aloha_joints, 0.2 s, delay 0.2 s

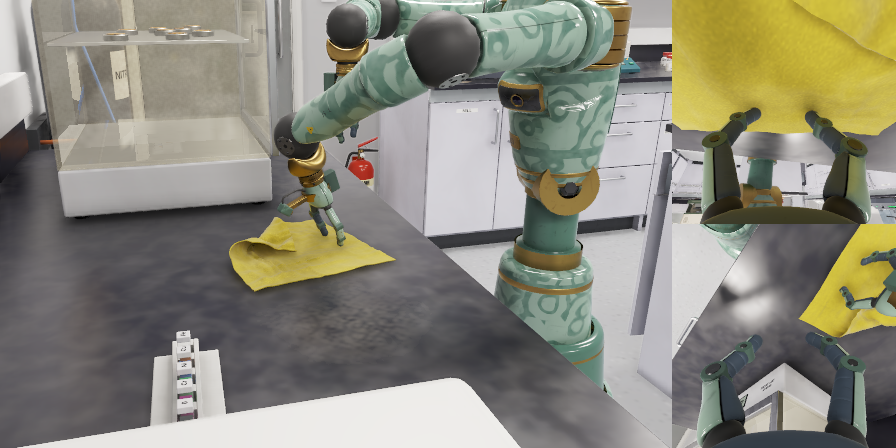R joints 97 12 -93 94 93 -88 18, 373 45 148, 0 0 -100, 45 89 0, 34, tips 0 -23 96, 0 22 97. L joints 95 38 -122 82 116 -66 153, 400 162 14, -28 -18 -94, 51 -86 1, 35, tips 0 22 96, 0 -23 97. Torso joints 399. Camera 397 1079 355, 0 -94 -33, -100 0 0
[1.658, 0.663, -2.130, 1.425, 2.032, -1.145, 2.671, 0.42, 0.000, 0.022, 0.096, 0.000, -0.023, 0.097, 1.702, 0.215, -1.618, 1.643, 1.631, -1.535, 0.321, 0.41, 0.000, -0.023, 0.096, 0.000, 0.022, 0.097, 0.399]

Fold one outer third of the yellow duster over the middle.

[1.737, 0.690, -2.145, 1.517, 1.978, -1.183, 2.465, 0.41, 0.000, 0.022, 0.096, 0.000, -0.022, 0.097, 1.663, 0.163, -1.644, 1.534, 1.594, -1.505, 0.367, 0.42, 0.000, -0.023, 0.096, 0.000, 0.023, 0.097, 0.399]
